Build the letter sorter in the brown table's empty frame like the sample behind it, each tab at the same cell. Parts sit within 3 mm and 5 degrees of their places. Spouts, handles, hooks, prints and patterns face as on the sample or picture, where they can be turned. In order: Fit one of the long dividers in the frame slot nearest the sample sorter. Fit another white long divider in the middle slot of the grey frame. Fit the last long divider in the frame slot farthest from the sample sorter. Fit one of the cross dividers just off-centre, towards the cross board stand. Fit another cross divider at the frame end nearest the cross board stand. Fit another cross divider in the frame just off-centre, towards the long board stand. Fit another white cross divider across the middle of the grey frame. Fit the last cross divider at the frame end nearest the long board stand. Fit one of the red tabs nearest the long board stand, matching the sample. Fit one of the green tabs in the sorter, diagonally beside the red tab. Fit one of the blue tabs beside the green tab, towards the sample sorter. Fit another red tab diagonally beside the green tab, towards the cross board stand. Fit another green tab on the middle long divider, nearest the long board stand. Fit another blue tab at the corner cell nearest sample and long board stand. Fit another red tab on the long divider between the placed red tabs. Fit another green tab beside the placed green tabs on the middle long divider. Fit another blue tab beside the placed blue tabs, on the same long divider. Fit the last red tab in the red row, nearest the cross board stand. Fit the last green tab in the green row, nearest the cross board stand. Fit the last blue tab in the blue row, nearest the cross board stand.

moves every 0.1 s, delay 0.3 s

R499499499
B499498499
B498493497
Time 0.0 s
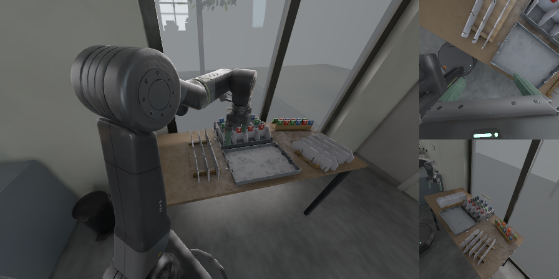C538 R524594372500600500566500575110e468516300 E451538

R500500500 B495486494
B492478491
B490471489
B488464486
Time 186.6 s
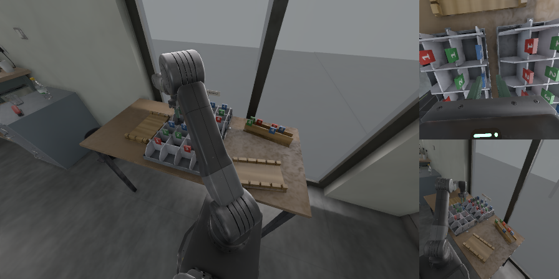C546 R452632430500600500533500594031e478536349 E519546

R555504502500502499500
R555503502500502499500
R555503501500502500500
R555504502501502500500
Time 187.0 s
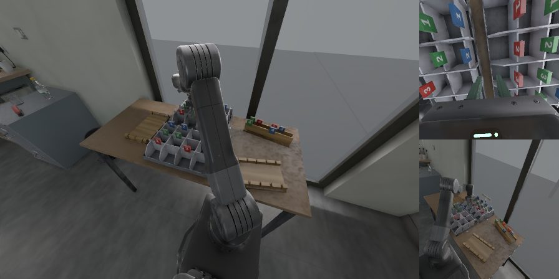C546 R475634432499600500536500593031e489533350 E519546

R555504502500502499500
R555504502500502499500
R555504502500502500500
R555503501500502500500
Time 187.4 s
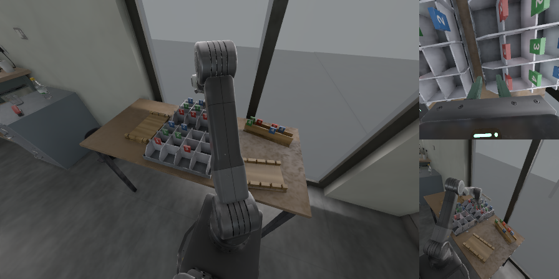C546 R499636433500600500538500592031e500532352 E519546

R555503502
R555504502501502500500
R555505502
R554504502500502499500
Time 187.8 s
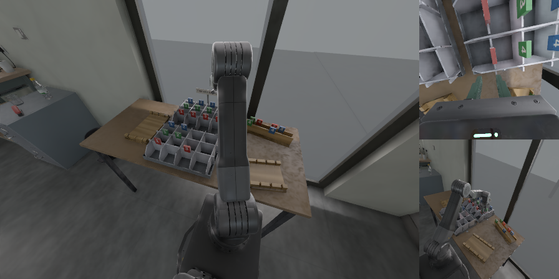C546 R523638434500600500541500591031e511533355 E519546

R554503502500502499500
R554504502500502500500
R555504502500502500500
R555504502500502499500
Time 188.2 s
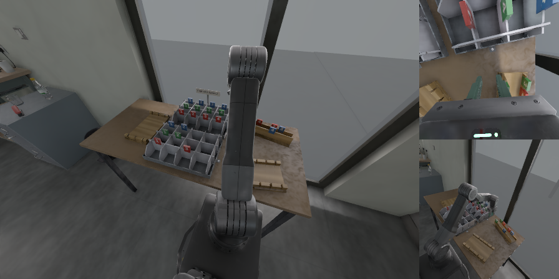C546 R547640436500600500543500590031e522536358 E519546

R554504502501502499500
R554504502501502500500
R554504502500502500500
R554504502
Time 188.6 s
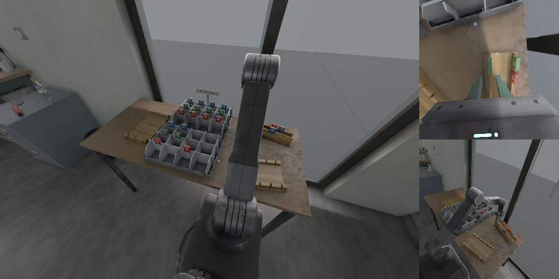C546 R571642437500600500546500589031e534543362 E519546

R550506502500502499500
R544508501
R529510500
R514510500
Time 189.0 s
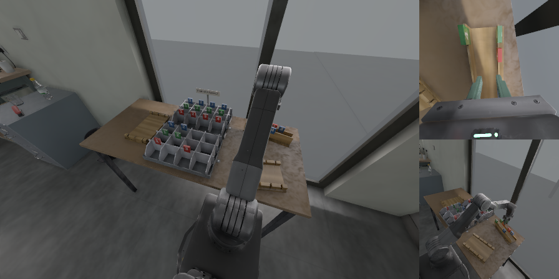C546 R594645438500600500548500588031e547552366 E519546

R503506500
hold
R499499499
hold
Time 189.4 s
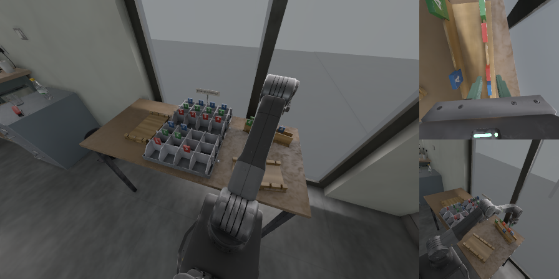C546 R608649439500600500550500587031e555560368 E519546

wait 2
R498499500
hold
R498499500
hold
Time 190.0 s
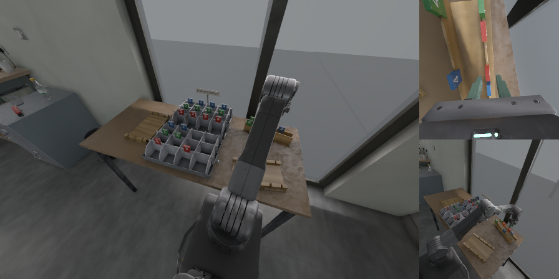C546 R608650439500600500550500587031e555561368 E519546

hold
hold
R500506497
R499513496
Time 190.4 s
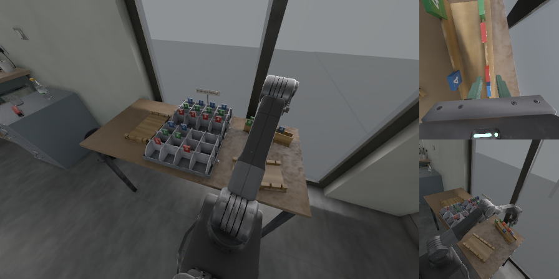C546 R608650439500600500550500587031e555561368 E519546

R499521496
R499524497
R500522498
R500516499
R499508499
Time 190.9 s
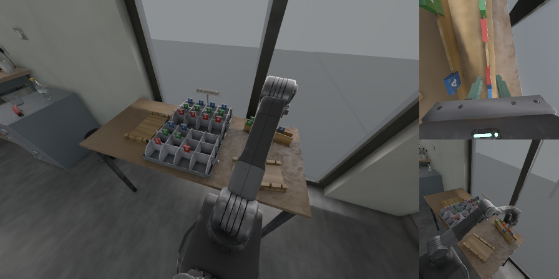C546 R608655438500600500550500587031e555562369 E519546

hold
hold
R499499499500500500469
hold
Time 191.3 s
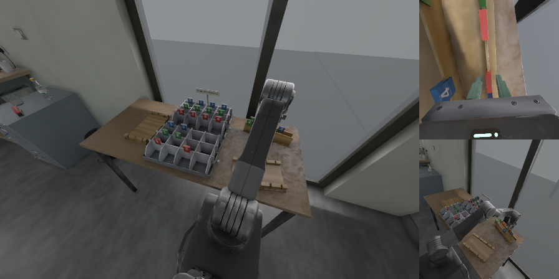C546 R608663438500600500550500587031e556565370 E519546

hold
R500499500
hold
hold
hold
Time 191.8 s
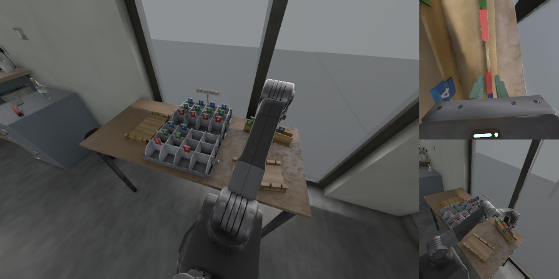C546 R608663438500600500550500587014e556565370 E519546

hold
R500492499
R499483499
R497471499
R492465497
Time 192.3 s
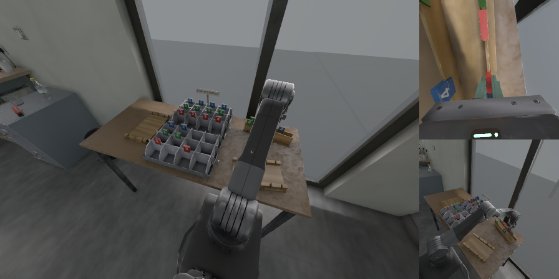C546 R608662438500600500550500587010e556565371 E519546

R477470491500499500500
R460480486500498500500
R450488483500498500500
R447494482500498500500
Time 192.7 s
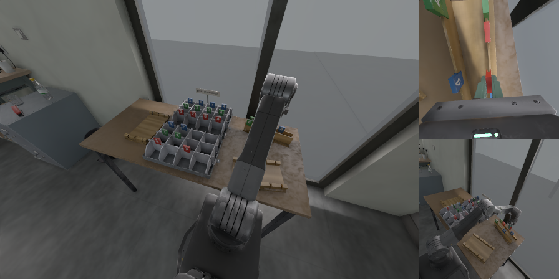C546 R605650437500600500549500587010e554559368 E519546

R448496482
R448496482500498501500
R448496482500498501500
R448496482500498500500
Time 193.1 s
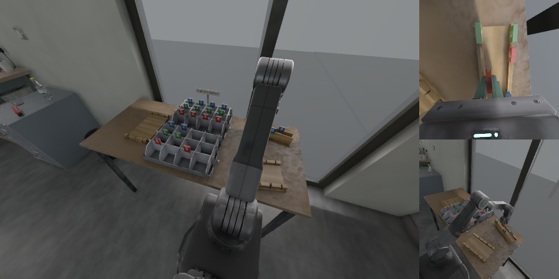C546 R584646430501600501547499588010e543544361 E519546

R448496482499498500500
R448496482
R449496483500498501500
R449496482
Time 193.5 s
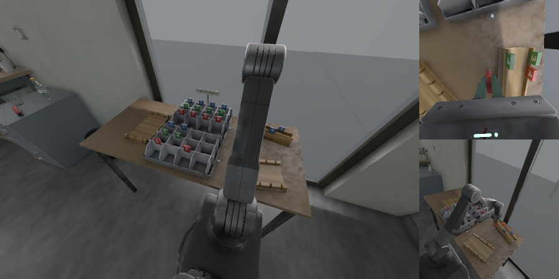C546 R562645422501600501544499590010e531534354 E519546

R449496482500498500500
R448496482500498500500
R448496482500498501500
R449496482500498501500
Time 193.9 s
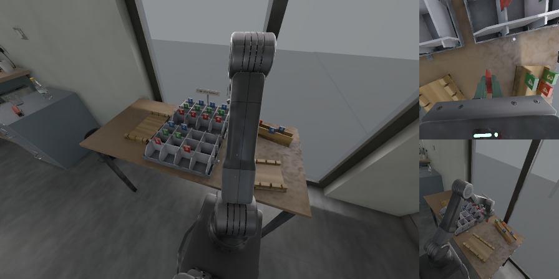C546 R539643415500600501542499591010e520527347 E519546

R449496482
R449496482500498500500
R449496482
R449496482500498501500
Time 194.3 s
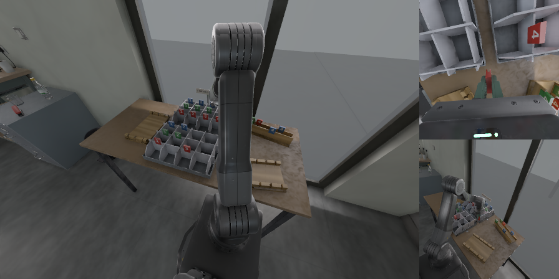C546 R517642407500600501539499592010e509522339 E519546

R449496481500498501500
R449496481500498501500
R449497482499498500500
R449496483499498500500
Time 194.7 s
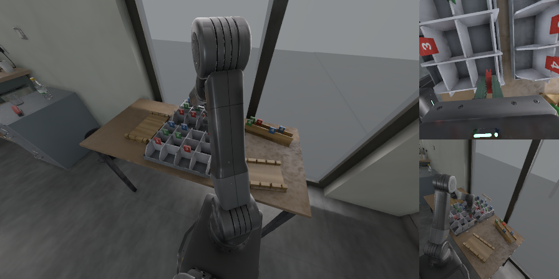C546 R494640400500600501537499593010e500519332 E519546

R449496482500498501500
R450496482500498501500
R450496482500498501500
R450497482
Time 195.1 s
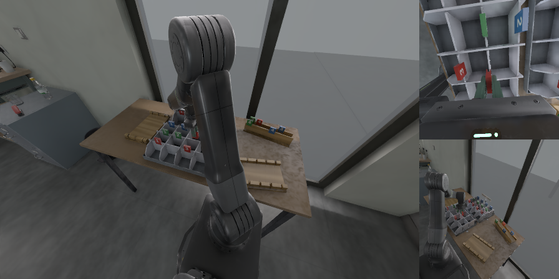C546 R472639392501600500534499594010e492518327 E519546

R456503484500498501500
R465510487
R480513493
R493511498
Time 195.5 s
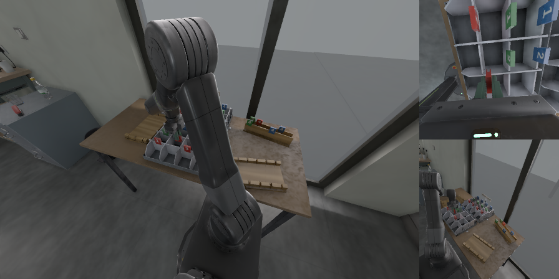C546 R450638385500600501532499595010e483519322 E519546

R500507500
hold
hold
hold
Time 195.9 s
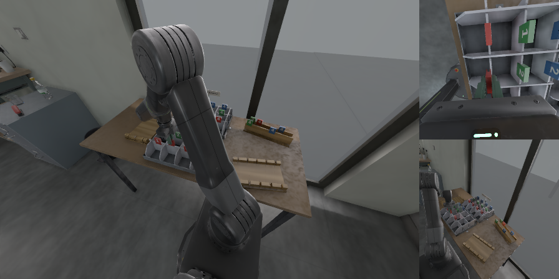C546 R442643382500600500531500595010e477521323 E519546

hold
hold
R502499499
hold
R502500500
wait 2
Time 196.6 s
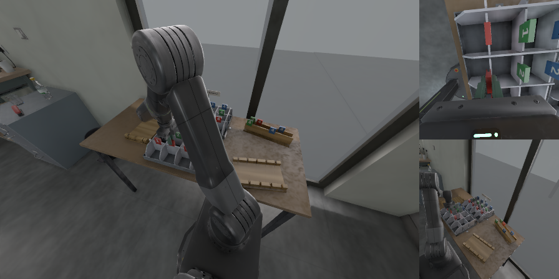C546 R442644382500600500531500595010e477522324 E519546

R500497502
R500497505
R501501504
R501505501
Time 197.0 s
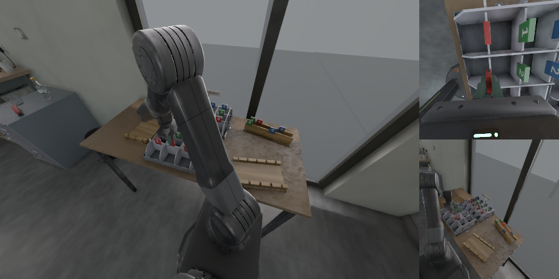C546 R443644383500600500531500595010e477522324 E519546

R501507499
R501508499
R500508499
R500508499
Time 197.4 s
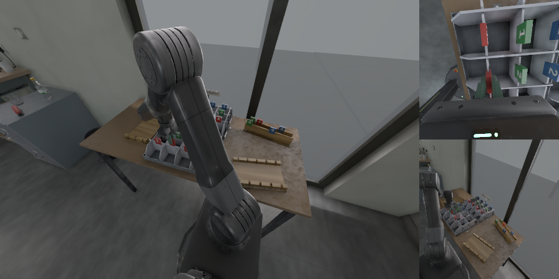C546 R443645384500600500531500595010e477522325 E519546

R501510499
R501510499
R501507500
hold
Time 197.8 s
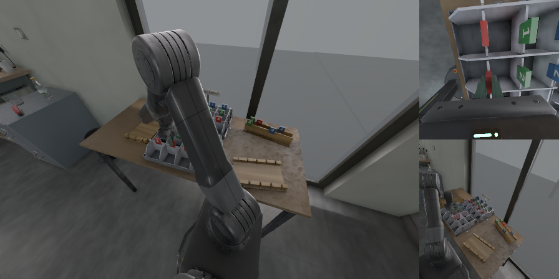C546 R442648384500600501531500595010e475524327 E519546

R501503500500501500500
hold
R501503499500500500500
R501500500
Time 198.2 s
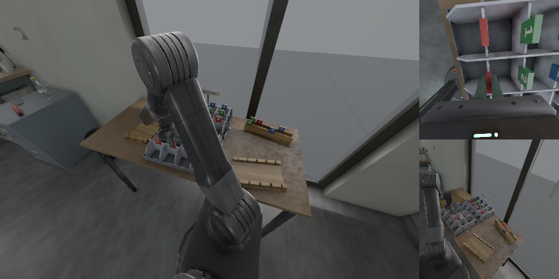C546 R442650384500600500531500595010e474525328 E519546

hold
hold
hold
hold
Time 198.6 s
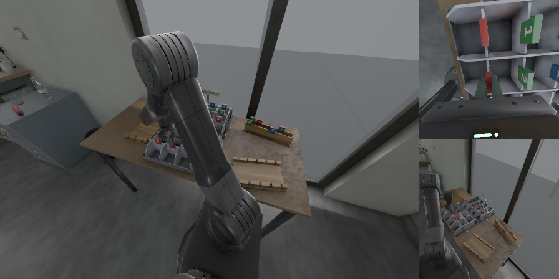C546 R443650384500600500531500595010e474525328 E519546

hold
hold
hold
R501499499500500500521
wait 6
R500496500
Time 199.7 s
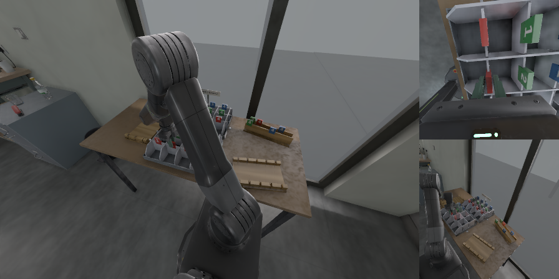C546 R443650384500600500531500595030e474525327 E519546

R500490500
R501476499
R501461499
R512460505
